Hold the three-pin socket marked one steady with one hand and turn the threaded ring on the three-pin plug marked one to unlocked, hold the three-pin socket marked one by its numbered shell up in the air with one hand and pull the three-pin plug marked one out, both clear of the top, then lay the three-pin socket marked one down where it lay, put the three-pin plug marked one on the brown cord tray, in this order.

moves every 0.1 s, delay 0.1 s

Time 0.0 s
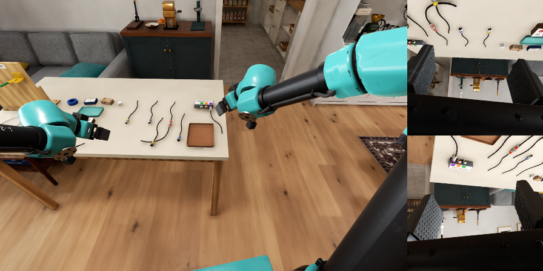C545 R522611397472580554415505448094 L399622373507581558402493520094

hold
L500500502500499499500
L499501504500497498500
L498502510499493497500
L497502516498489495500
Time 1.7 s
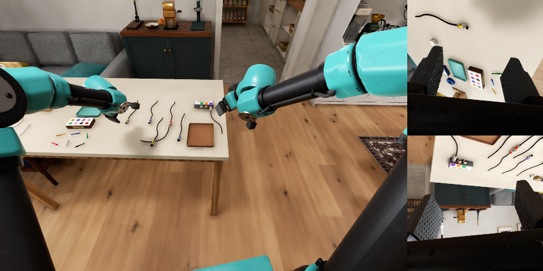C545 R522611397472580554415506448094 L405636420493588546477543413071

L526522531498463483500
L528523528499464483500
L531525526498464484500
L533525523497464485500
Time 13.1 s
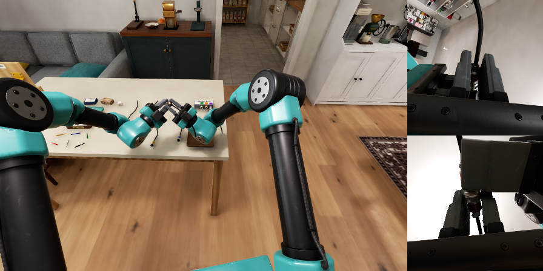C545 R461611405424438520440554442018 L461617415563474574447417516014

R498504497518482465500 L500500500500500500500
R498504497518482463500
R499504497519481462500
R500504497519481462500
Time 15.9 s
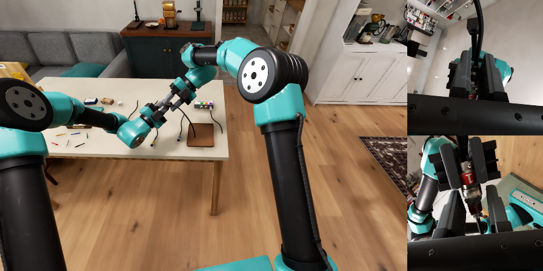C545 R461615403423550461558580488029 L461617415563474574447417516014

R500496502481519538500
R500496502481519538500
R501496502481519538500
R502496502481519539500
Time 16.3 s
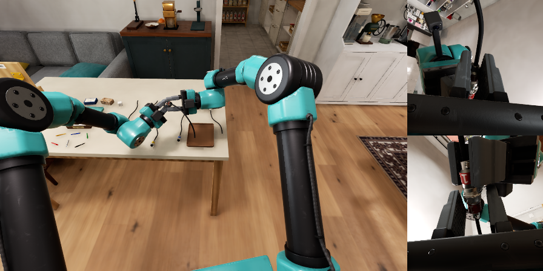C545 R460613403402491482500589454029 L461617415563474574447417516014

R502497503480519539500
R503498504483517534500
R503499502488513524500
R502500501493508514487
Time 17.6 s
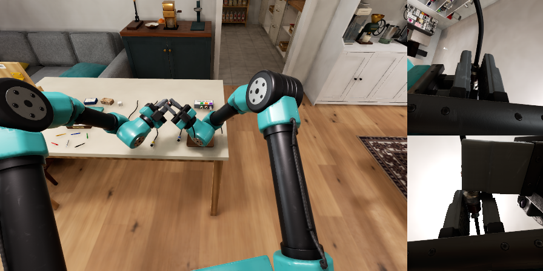C545 R461611405430433526434548442018 L461617415563474573447417516014

R498502498511489479500
R498503497515484469500
R499504497518482464500
R499504497519481463500
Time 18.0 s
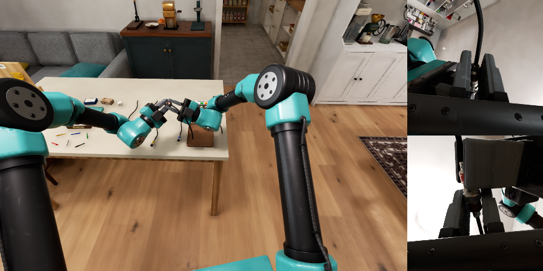C545 R461612404408461499468577444018 L461617415562474574447417516014

R499504497518482463500
R500504498519482463500
R501505498519481463500
R502505499519481462500
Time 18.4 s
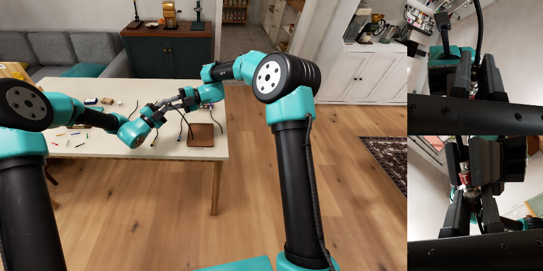C545 R461614403407520469530590469018 L461617415562474574447417515014

R502504499519481462500
R503504499519481462500
R503504499519480461500
R504504500520480461500
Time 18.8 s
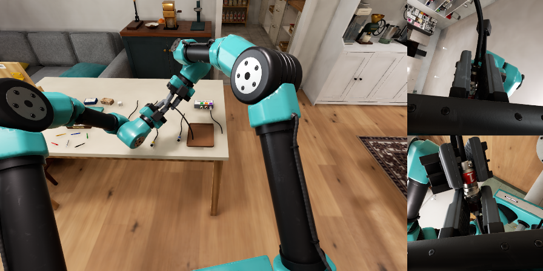C545 R462615403447575461579560508018 L461617415562474573447417515014

R504504500520479460500
R505504500519480460500
R504504500517481463500
R504503500513485471500
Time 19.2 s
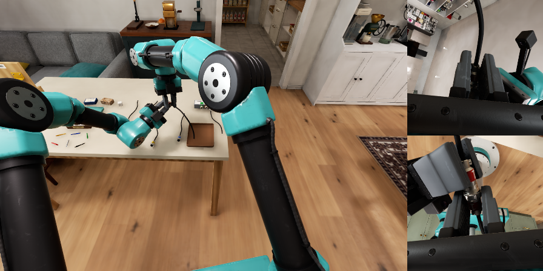C545 R464616404510598481590500544019 L461617415563474573447417515014

R503503500508491482500
R502503499504495491500
R501503499500498497511
R500503498496503505500
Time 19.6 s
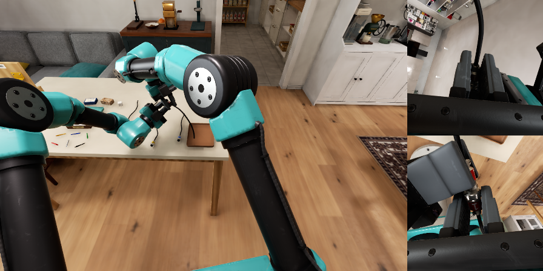C545 R465616404534594496581474553018 L461617415563474573447416516014

R499503498492507513500
R498501497487513525500
R496500497481518536500
R496498498479521542500
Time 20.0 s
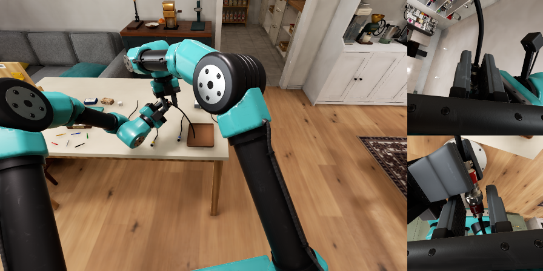C545 R464617403505598479591504542029 L461617415563474574447417516014

R495497499478522543500
R496496499479521542500
R496496500480520541500
R497495500480520540500
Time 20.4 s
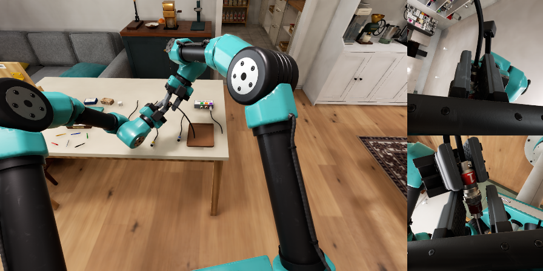C545 R462616403440570461575566503029 L461617415563474574447417516014

R498496501480519538500
R499495502481519538500
R500496502481519538500
R501496502481519538500
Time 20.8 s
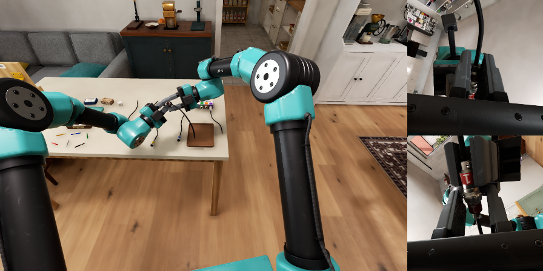C545 R461614403405514472523591465029 L461617415563474574447417516014

R501496502481519538500
R502496503481519538500
R502497503481519539500
R502498503484517534500
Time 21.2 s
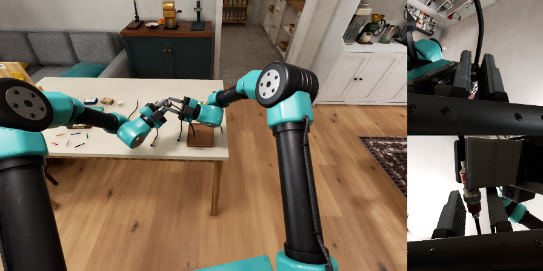C545 R461611404410456504462573443029 L461617415563474574447417516014

R503499502488513524500
R502500501492508515487
R501500500497503507500
R500501500
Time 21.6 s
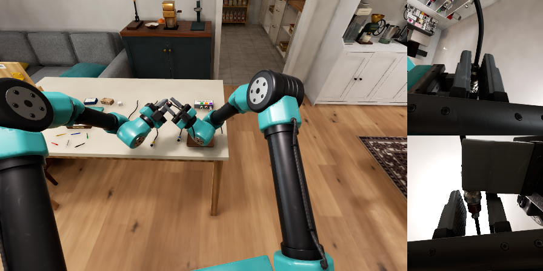C545 R461611405430433526433547442023 L461617415563474574447417516014

hold
hold
R500500500500500500497
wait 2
R500501499503498495500
R499501499506494488500
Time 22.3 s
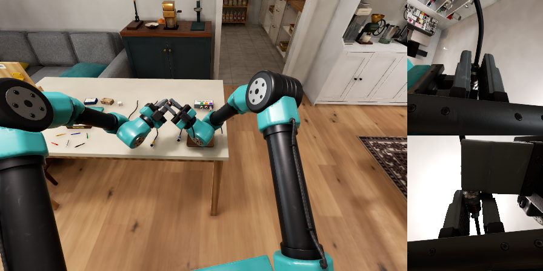C545 R461611405431433526433547442018 L461617415563474574447417516014

R498502498511489478500
R498503497515484469500
R499504496518482464500
R499504497519481463500
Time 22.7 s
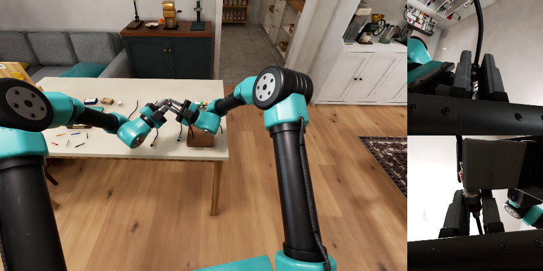C545 R461612404411455504461572443018 L461617415562474574447417516014

R499504497518481463500
R500505498518482463500
R501505498519481462500
R502505499519481463500
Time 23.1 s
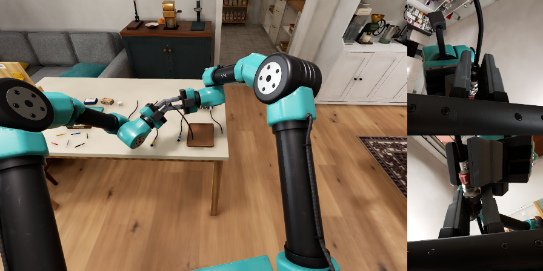C545 R461614403405513471523591465018 L461617415562474574446417515014

R502504499519481463500
R503504499519481462500
R503504499519480461500
R504504500520479460500
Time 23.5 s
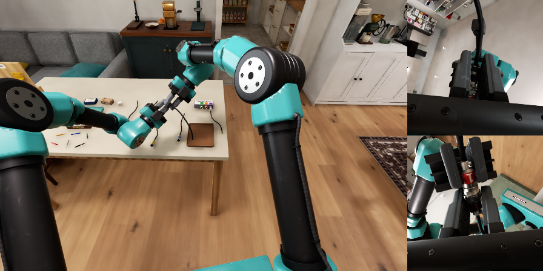C545 R462615403440570460575566503018 L461617415562474573447417515014

R504504500520479459500
R505504500519480461500
R505504500517481464500
R504503500513485472500
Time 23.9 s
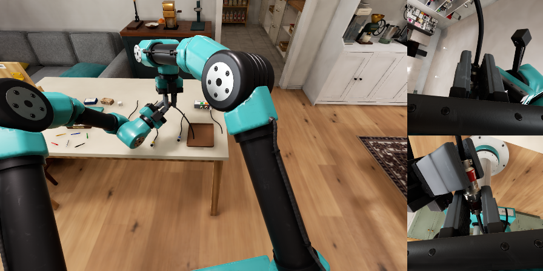C545 R464616404502597477591507541018 L461618414563474573447417516014

R503503500508491481500
R502503499504496490500
R501504499500499497511
R501504498496502505500
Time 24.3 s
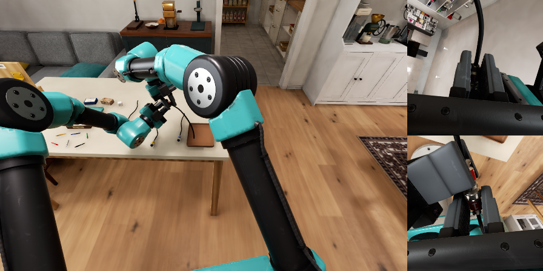C545 R465616404534594495581474553018 L461617415563474573447416516014

R500503497492506513500
R498500497487513526500
R495500498481519537500
R495498498478521541500
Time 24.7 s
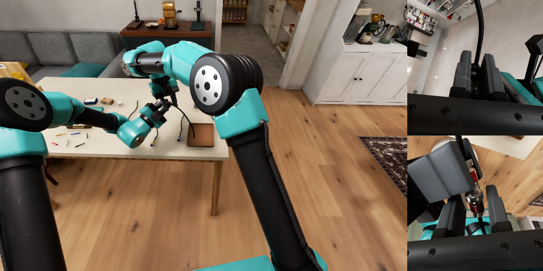C545 R464617403512598482589497545029 L461617415563474574447417516014

R495497499478521542500
R496496500479521542500
R496496500480521541500
R497495500480520540500
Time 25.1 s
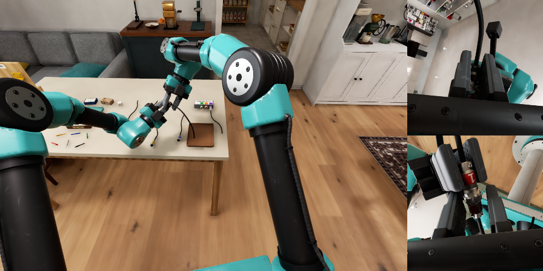C545 R462616403447575461580560508029 L461617415563474574447417516014

R498496501481519539500
R499496502481519538500
R500495501481519538500
R500496502481519538500
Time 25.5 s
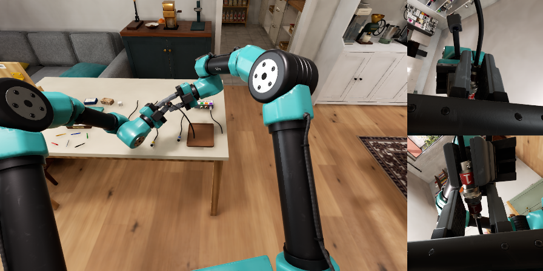C545 R461614403407521469531590469029 L461617415563474574447417516014

R501496502481519538500
R502496503481519538500
R503496504480520539500
R503498503483517535500
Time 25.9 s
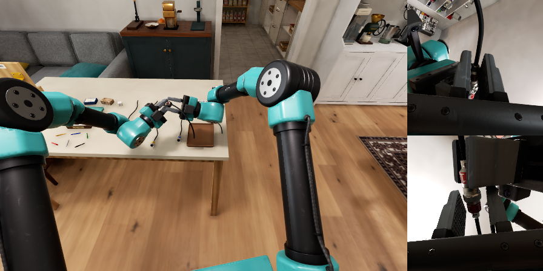C545 R461612404407463499470578445029 L461617415563474574447417516014

R503500502488513525500
R502500501493508514487
R500500500497503506500
hold
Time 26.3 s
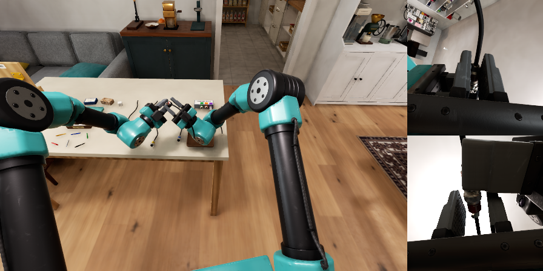C545 R462611405430434525434548443026 L461617415563474574447417516014

R500501500500500501500
hold
R500500500500500500497
R500500500
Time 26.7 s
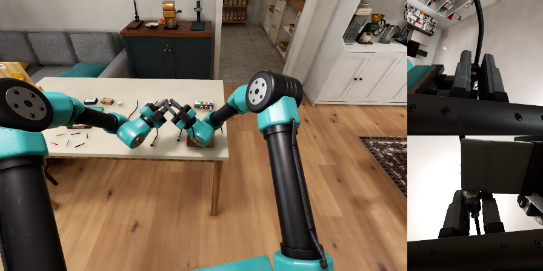C545 R461611405431433526433547443018 L461617415563474574447417516014

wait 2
R500501500503498495500
R499502499506494488500
R498502498510488478500
R498503497515484469500
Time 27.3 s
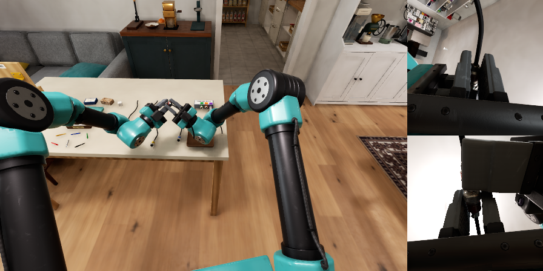C545 R461611405425438520439555442018 L461617415563474574447417516014

R499504497518482465500
R499504497519482463500
R499504497519482463500
R500504498518482463500
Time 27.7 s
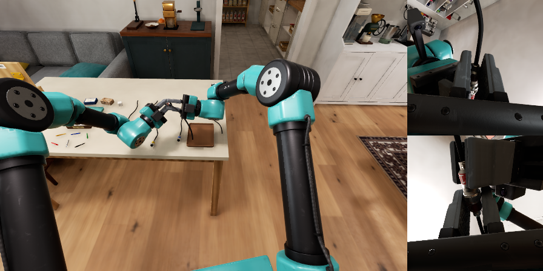C545 R461613403403483485492587451018 L461617415562474574447417515014

R501505498518481463500
R502504499519481463500
R502504499519481463500
R503504499519481462500
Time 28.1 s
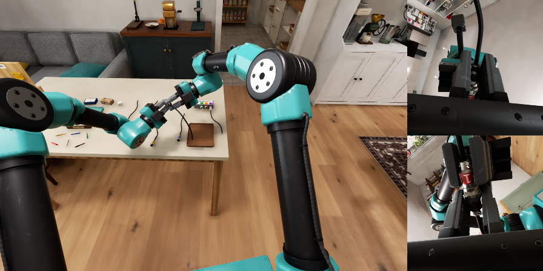C545 R461615403418543462552584483018 L461617415562474574447417515014

R503505499519480462500
R504504500520479460500
R504504500520479459500
R505504500519480461500
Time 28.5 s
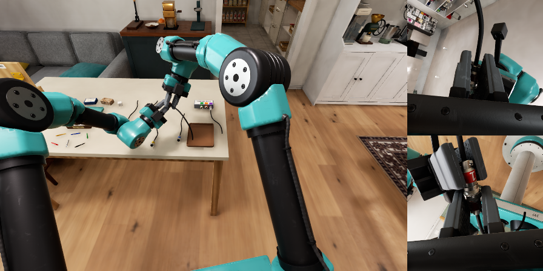C545 R463616403470589465589539524018 L461617414563474573447417515014

R505504500517481464500
R504503500514486471500
R503503500508491482500
R502503499503495491500
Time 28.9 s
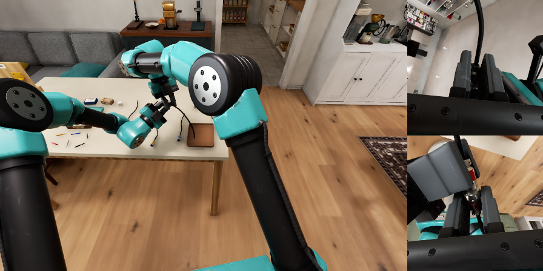C545 R465616404526596490585482550018 L461617415563474573447416516014

R501503499500499497511
R500503498496503505500
R499502498492507513500
R498500497487513525500
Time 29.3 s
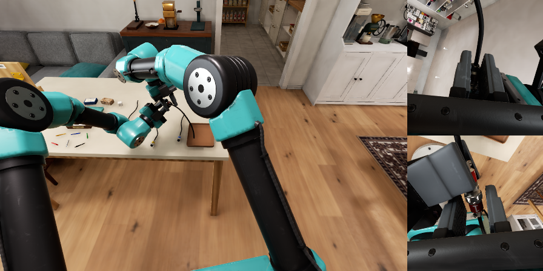C545 R465617404531595492582477552029 L461617415563474574447417516014

R496500497481518536500
R496498498479521542500
R495497499479522543500
R495496499479521542500
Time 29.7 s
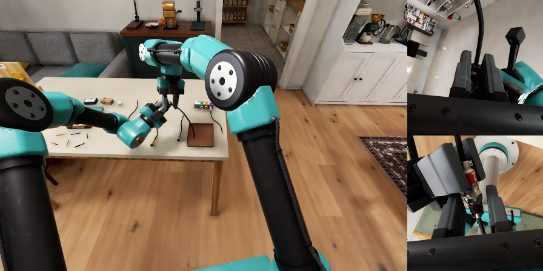C545 R463617403479592468591531529029 L461617415563474574447417516014

R496497500479520540500
R498496501480519539500
R498495501481519539500
R499495501481519538500
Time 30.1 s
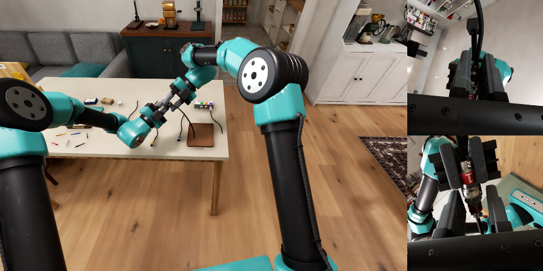C545 R461615403423550461558580487029 L461617415563474574447417516014

R500496501481519538500
R500496502481519538500
R501496503481519537500
R502497503481519539500
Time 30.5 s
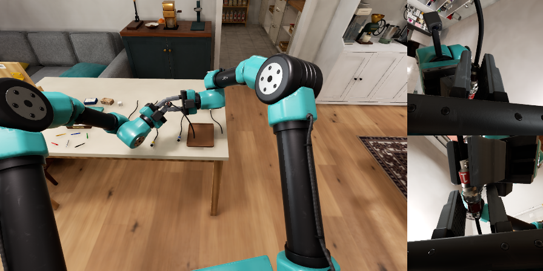C545 R460613403402491482501589454029 L461617415563474574447417516014

R502497503481520540500
R502498503483518534500
R503499503488513524500
R502500501493507515487
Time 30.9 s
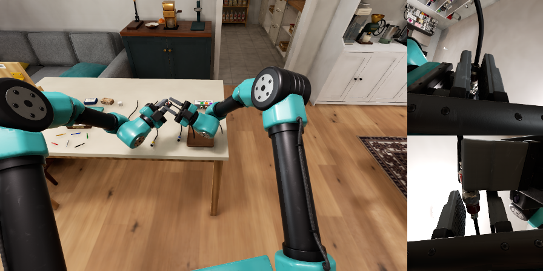C545 R461611404421441517444559442029 L461617415563474574447417516014

R501500500497503507500
hold
hold
hold
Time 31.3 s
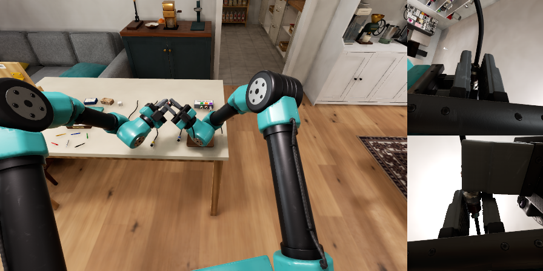C545 R462611405431432526433547443018 L461617415563474574447417516014

R500500499500500500497
hold
R500500500
hold
R500501500501499497500
R500501499504496492500
R499501498508491484500
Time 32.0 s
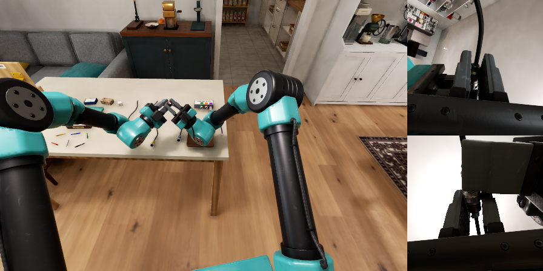C545 R461611405428435524435550442018 L461617415563474573447417516014

R498502497513486474500
R498504496517483466500
R499504497518482464500
R499504497518481463500
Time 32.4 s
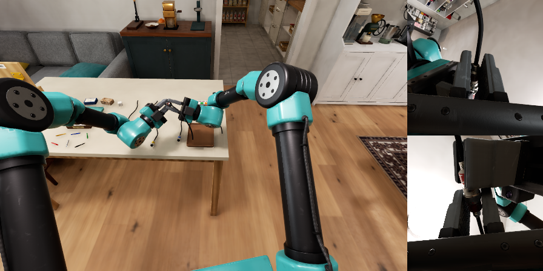C545 R461612404405468495476581446018 L461617415562474574447417516014

R500504497519481462500
R500505498519481463500
R501504499519481463500
R502505499519481462500
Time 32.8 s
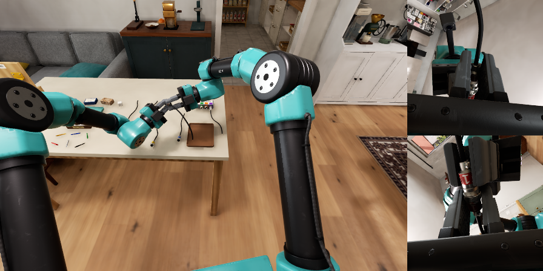C545 R461614403410528466538588473018 L461617415562474574447417516014

R503504499519481462500
R503504499519480462500
R504504499520479461500
R504504500520479460500
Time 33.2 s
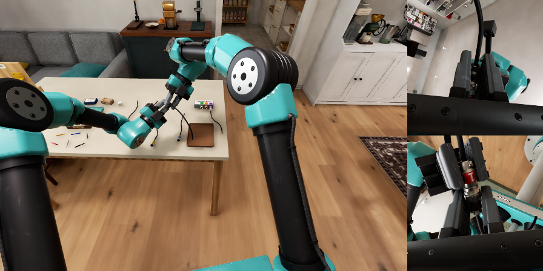C545 R463616403454580462583554513018 L461617414563474573447417516014

R504504500520479459500
R505504500518481462500
R504503500515484468500
R503503500511488476500
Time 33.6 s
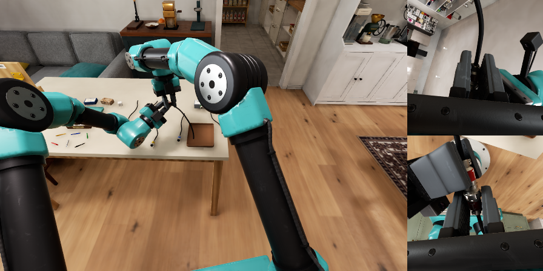C545 R464616404516597484588493547018 L461617415563474573447416516014

R502503500506493486500
R502503499502497494500
R501503498498500501511
R500503498494505509500
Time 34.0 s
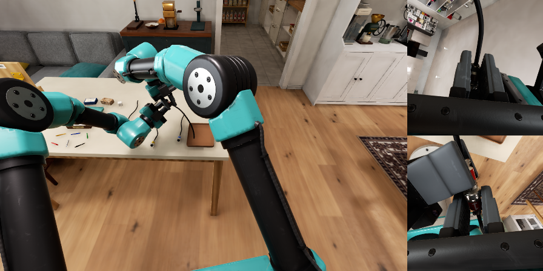C545 R465616404534594495581473553018 L461617415563474573447416516014

R499503497489510519500
R497501497483516532500
R495499498479520540500
R495498499478521543500
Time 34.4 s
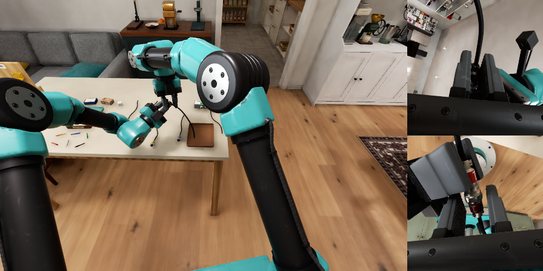C545 R464617403497597474592513538029 L461617415563474574447417516014

R495497498479521542500
R496496499479521541500
R497495500480520540500
R498496501480520539500
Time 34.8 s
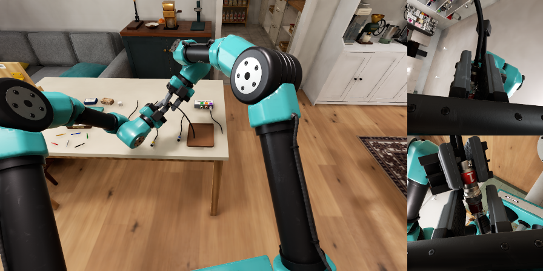C545 R462615403434563460570572497029 L461617415563474574447417516014

R498496501481519538500
R499496502481519538500
R500495502481519538500
R501496502481519539500
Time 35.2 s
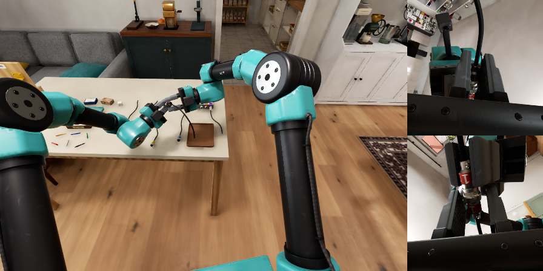C545 R460614403403506475516591461029 L461617415563474574447417516014

R501496503481519539500
R502496504480520539500
R503497503481519537500
R503499503486516530500
